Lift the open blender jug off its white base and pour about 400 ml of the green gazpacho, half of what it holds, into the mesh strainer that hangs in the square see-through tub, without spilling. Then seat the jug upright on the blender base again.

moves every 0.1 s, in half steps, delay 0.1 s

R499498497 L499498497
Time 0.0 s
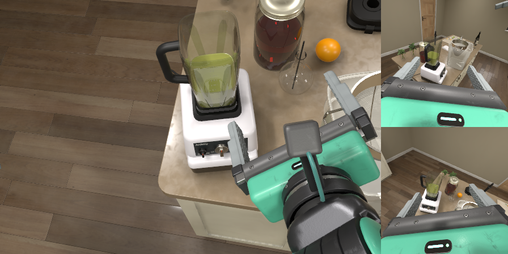C564 R513607306489542590589464528110e571620188 L402644320589520540540505408110e332723313

R499502497500498500500
R498506499502496501500
R499516504505490504500
R502524507506484506500
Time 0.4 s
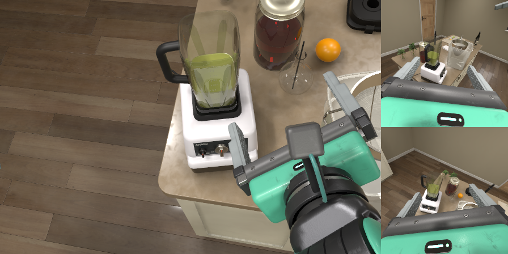C564 R513609307485540590588465531110e574623189 L401644320589520540540505408110e332722313

R504534512508478509500
R505544516507474511500
R504552518509470511500
R504556520511468512500
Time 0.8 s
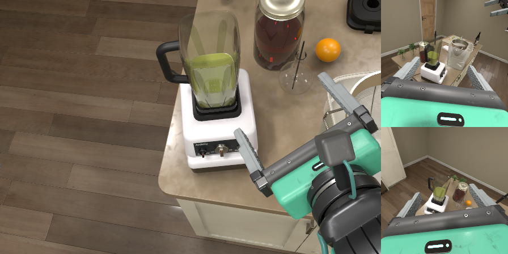C564 R515619311464533587583469546110e582640193 L402644320589520540540505408110e332722313

R504562520513468513500
R502568520514468515500
R499576516518474517500
R499584515519480519500
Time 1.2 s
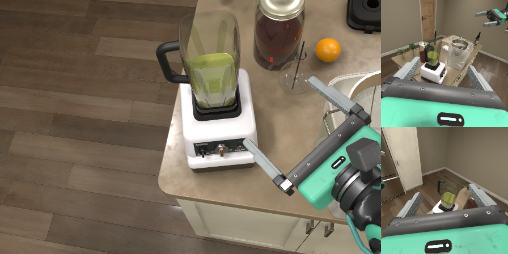C564 R516635316442519580574472561110e586661196 L402644320589520540540505408110e332722313

R494594511519486519500
R492600510518494517500
R490602509514502515500e493566489
R490602511509508516500e493562489
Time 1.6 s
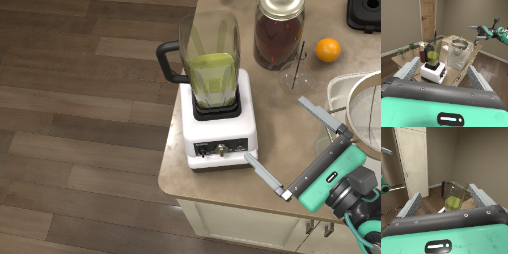C564 R515654319436502577574474562110e586676195 L402644320589520540540505408110e332722313

R489604513508514513500
R490604518508518513500
R485600525508518515500
R481598532506520515500
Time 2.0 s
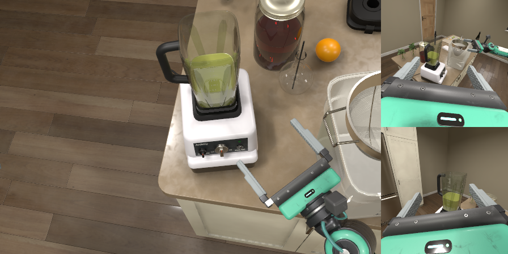C564 R513680324447488584584480550110e581700194 L402644320589520540540505408110e332722313

R475594538504522514500
R469592542504522514500
R462588549500522513500
R457584553496524511500e458576568
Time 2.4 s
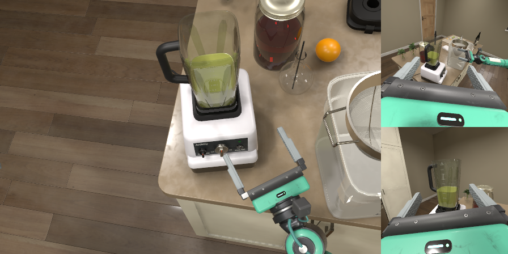C564 R507700335464480591593489534110e574719204 L402644320589520540540505408110e332722313

R455580557493524508500e456568574
R453580558487524508500e454560579
R458572555482522504500
R462566550480520504500
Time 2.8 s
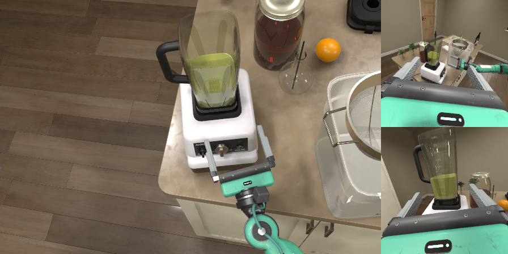C564 R497718348483487598598497517110e564733221 L402644320589520540540505408110e332722313

R468554540480516502500
R473540529485512501500
R482526521489510501500
R489516513493506502500
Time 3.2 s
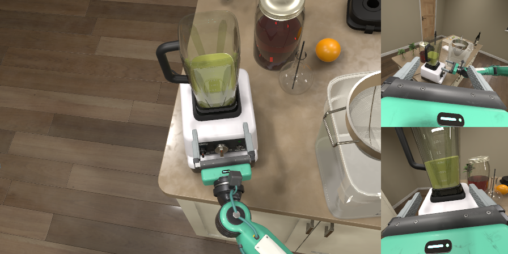C564 R491728356493498600600499507110e557738231 L401644320589520540540505408110e332722313

R494506504496502501500
hold
hold
hold
hold
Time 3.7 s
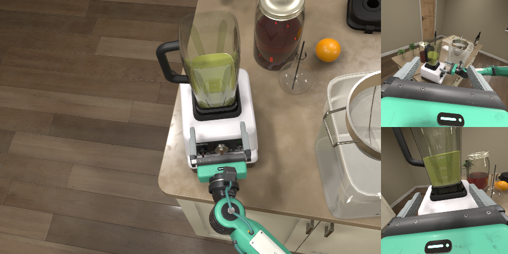C564 R491729357494500600600500506110e556739233 L401644320589520540540505408110e332722313

hold
R501496496
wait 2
R499498497
R498494499
R499490504
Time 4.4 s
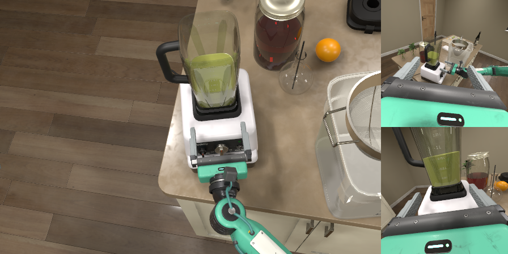C564 R491728356494500600600500506110e556738233 L401644320589520540540505408110e332722313

R500484513
R501482522500502500500
R500484532
R499486540
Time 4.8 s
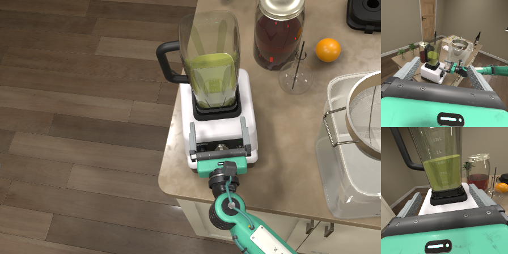C564 R491725360495500600600500505110e555737238 L401644320589520540540505408110e332722313

R498492544
R497496541
R497496539
R497498539
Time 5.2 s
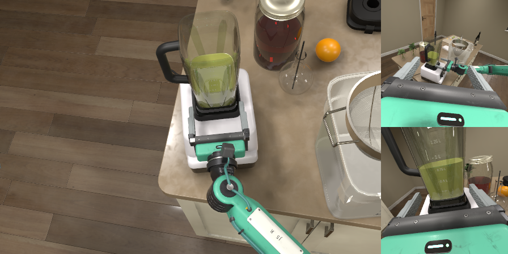C564 R490724370495500600600500505110e552737245 L401644320589520540540505408110e332722313

R500498538
R498498537
R498498537
R498498537
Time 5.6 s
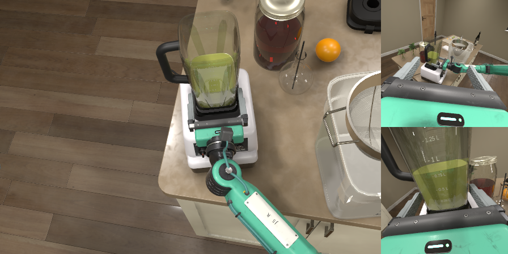C564 R490724380495500600600500505110e549736252 L401644320589520540540505408110e332722313

R497498533
R497498527
R498498518
R499498510
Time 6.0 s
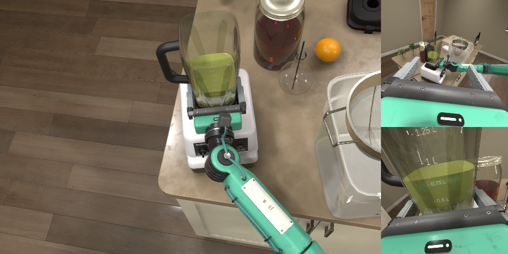C564 R490724387495500600600500505110e546736257 L401644320589520540540505408110e332722313

R501498503
hold
hold
R501498498500500500475
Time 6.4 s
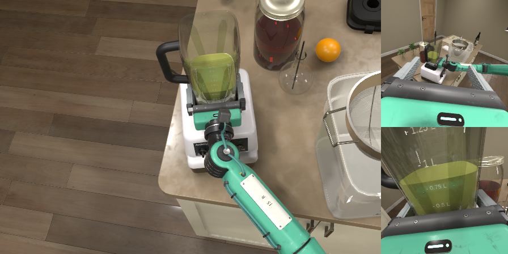C564 R490724388495500600600500505110e546736257 L401644320589520540540505408110e332722313

hold
R499498497
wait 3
R499492496
R498486493
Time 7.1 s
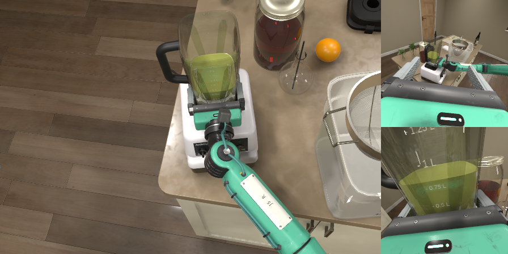C564 R490724388495500600600500505106e546735257 L401644320589520540540505408110e332722313

R498470493
R500454494
R505440491503500503500
R510438484502500507500
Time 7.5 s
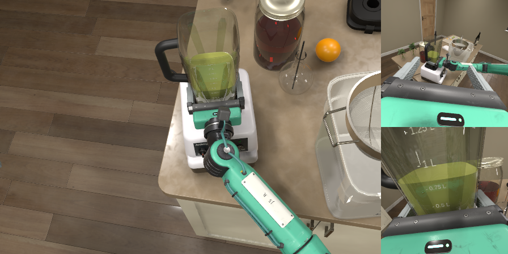C564 R490719388495501600600500505106e549732259 L402644321589520540540505408110e332722313

R520440477502500511500
R530450468501500515500
R539458458502500520500
R546460450501500523500
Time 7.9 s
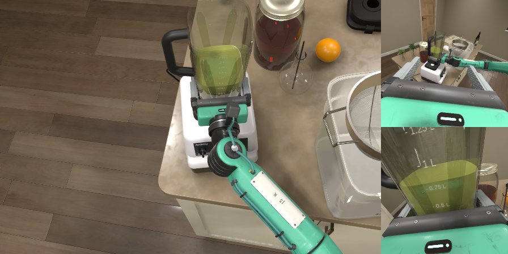C564 R495710382495501600599510505106e556728254 L401644320589520540540505408110e332722313

R550464445500500525500
R553464442500500530500
R553470442500500532500
R553472444500500532500
